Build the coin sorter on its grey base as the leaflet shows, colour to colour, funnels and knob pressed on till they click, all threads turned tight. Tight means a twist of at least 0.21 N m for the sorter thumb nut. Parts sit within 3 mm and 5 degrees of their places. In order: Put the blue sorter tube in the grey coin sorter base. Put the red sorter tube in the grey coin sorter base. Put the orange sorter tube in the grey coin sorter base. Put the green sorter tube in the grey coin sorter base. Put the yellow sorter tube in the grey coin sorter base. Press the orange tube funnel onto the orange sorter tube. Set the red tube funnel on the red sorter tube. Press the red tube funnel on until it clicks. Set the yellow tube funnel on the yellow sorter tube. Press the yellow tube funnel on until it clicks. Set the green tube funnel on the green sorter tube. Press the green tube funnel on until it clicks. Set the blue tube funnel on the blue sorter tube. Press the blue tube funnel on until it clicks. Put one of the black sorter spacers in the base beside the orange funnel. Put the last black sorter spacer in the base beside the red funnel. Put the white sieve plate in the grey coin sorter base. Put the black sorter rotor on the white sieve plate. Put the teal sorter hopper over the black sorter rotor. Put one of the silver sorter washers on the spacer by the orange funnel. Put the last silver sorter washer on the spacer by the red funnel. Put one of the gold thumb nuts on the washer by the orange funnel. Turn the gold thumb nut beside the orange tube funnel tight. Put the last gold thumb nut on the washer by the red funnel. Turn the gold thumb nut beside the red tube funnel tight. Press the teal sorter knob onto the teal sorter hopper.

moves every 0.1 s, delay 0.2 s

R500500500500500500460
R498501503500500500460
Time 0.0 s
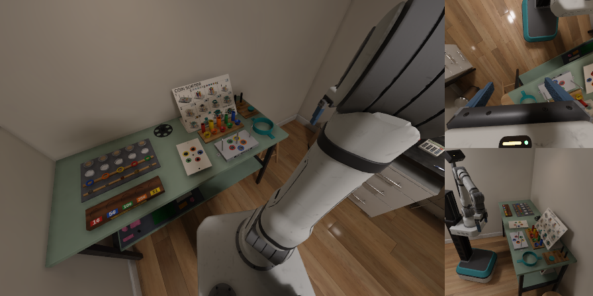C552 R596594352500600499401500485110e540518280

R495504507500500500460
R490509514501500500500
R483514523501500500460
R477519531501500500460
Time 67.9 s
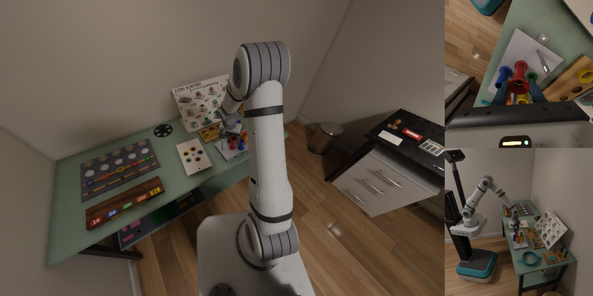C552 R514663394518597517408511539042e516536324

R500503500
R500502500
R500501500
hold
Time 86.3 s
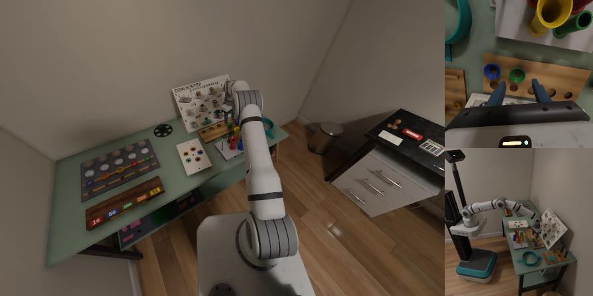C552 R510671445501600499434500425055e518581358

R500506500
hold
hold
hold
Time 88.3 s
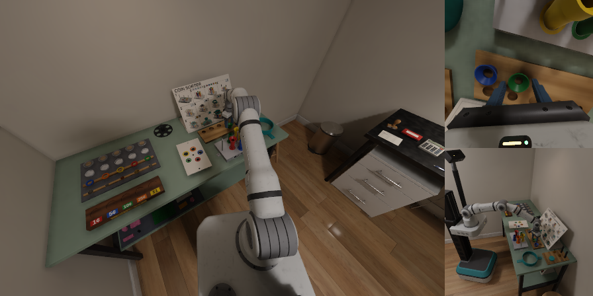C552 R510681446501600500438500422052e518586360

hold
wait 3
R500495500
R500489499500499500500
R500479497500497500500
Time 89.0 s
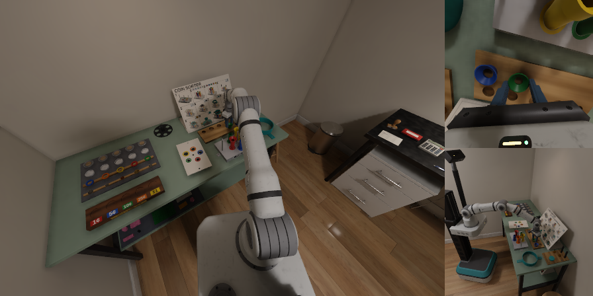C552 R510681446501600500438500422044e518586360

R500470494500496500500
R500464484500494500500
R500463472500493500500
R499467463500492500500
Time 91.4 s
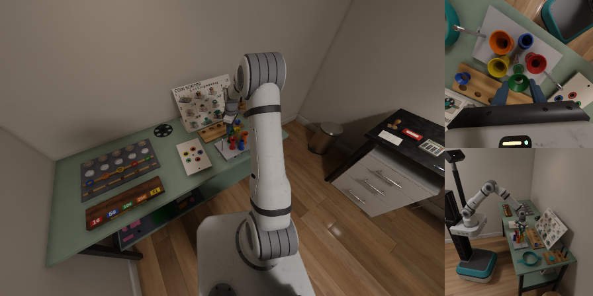C552 R509658407501600500463500407044e519544334

R500505500
R500505499
R500506500
R500506500
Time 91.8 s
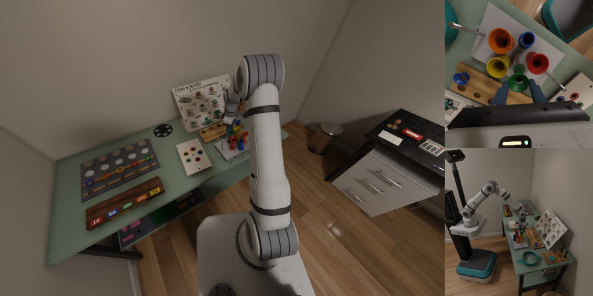C552 R509661408501600500463500407044e519545335

R500505500
R500503500
R500502500
hold
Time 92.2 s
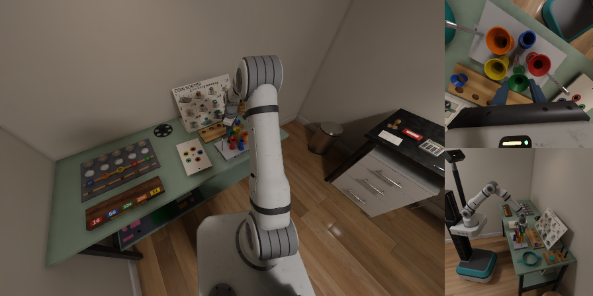C552 R509663408500600500463500407044e518546336

hold
R500501500500500500510
R500501500500500500507
hold
hold
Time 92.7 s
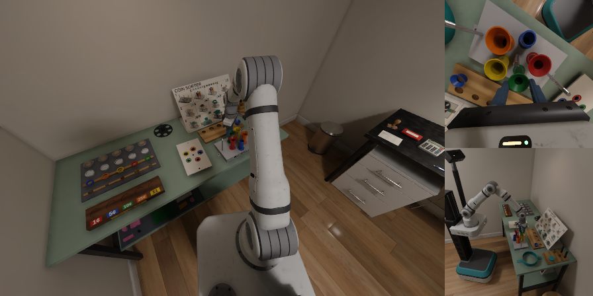C552 R509664408501600500463500407051e518546336

R500498499
R500494499
R501492499
R504493499
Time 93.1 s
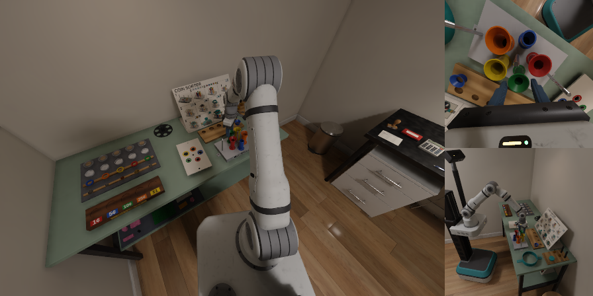C552 R509663408501600500463500407051e518546336

R504496499
hold
hold
R500500500
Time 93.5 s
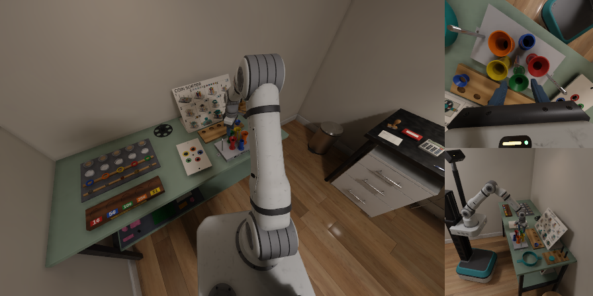C552 R510661407500600500463500407051e519545335

hold
R500500500500500500487
hold
hold
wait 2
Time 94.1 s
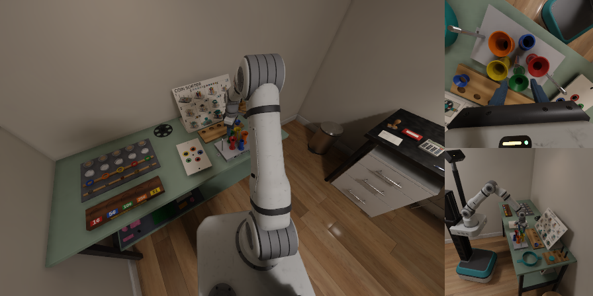C552 R510661407501600500463500407045e519545335

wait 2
R500502500
R500505500
R500506500
R500508500
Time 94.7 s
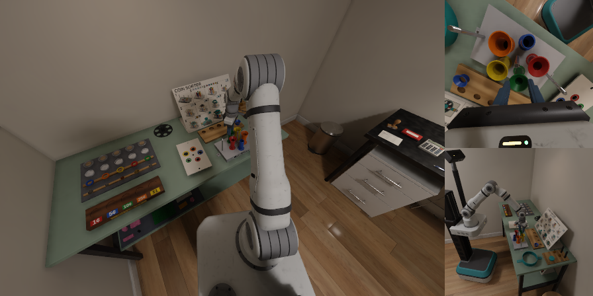C552 R510661407501600500463500407038e519545335

R500510500
R500513500
R500515500
R500516500499499500500
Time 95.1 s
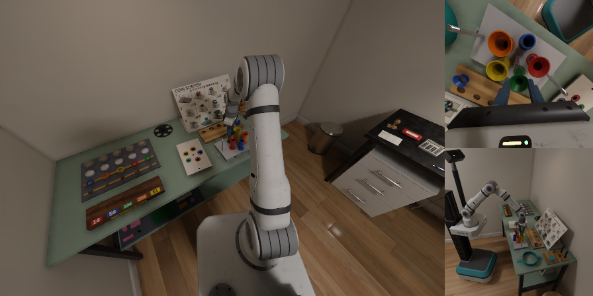C552 R510662408500600500463500407038e519545336

hold
R500514500499500500500
R500511500
R500506500
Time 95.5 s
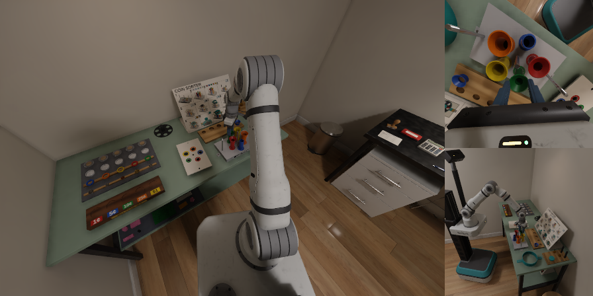C552 R510662408500600500463500407038e519546337

R500500500
R500497500
hold
hold
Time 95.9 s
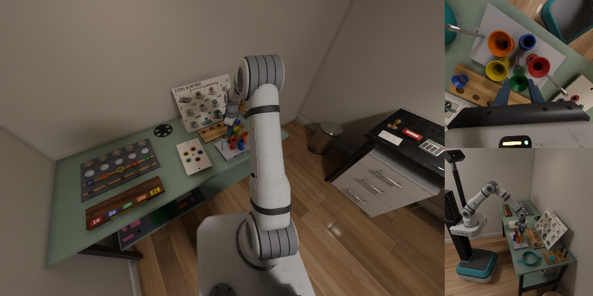C552 R510662407500600499463499407038e519545335

hold
hold
R501494501500501500517
R502489503500503500500
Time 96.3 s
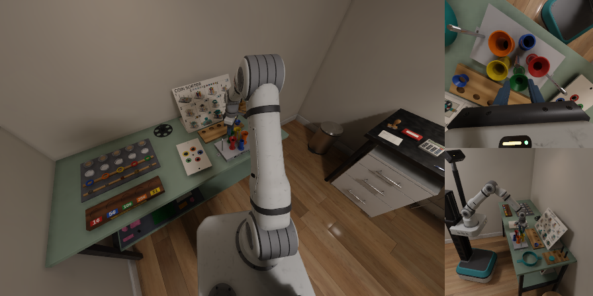C552 R510661407500600499463499407038e519545335

R505486513500506500500
R509488525500509500500
R513493538500512500500
R516499545500515500500
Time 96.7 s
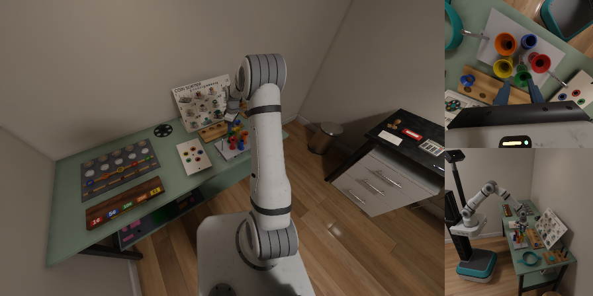C552 R512657412500600499457500410038e520545335

R517504548500516500500
R517506549500516500500
R517508548500516500500
R516512547501516500500
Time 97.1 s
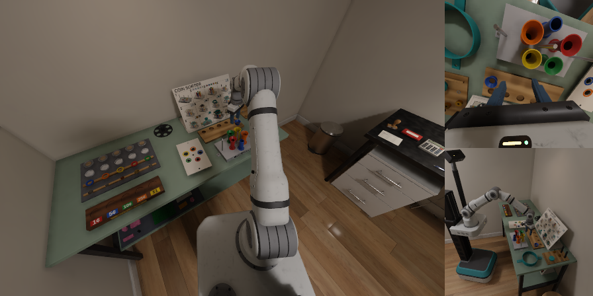C552 R519657433500600499436499423055e524561349

R514520541501515500500
R511527532501514499500
R507529520501512499500
R503527509501509500500
